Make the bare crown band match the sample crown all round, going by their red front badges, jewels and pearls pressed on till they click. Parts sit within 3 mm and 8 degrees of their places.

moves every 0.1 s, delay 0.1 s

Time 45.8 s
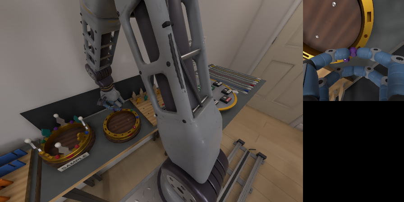C541 R445607358503599510404500526010t518487630i518513631m482506630r482495631e492480304

R493506499
hold
R500500500
hold
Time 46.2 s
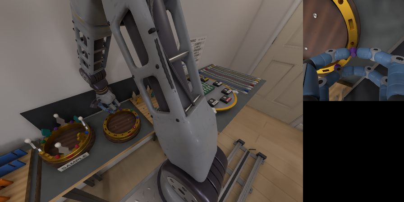C541 R441610357503599510406500534010t518487630i518513631m482506630r482495631e488482305

R500500498
R500501495
R500503495
R500505498
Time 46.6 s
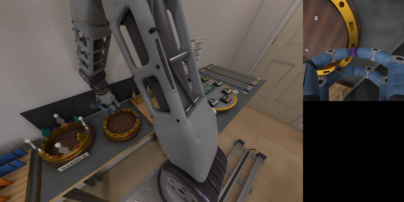C541 R441610356503599510406499534010t518487630i518513631m482506630r482495631e488482305

R500505500
R500505500
R500504500
hold
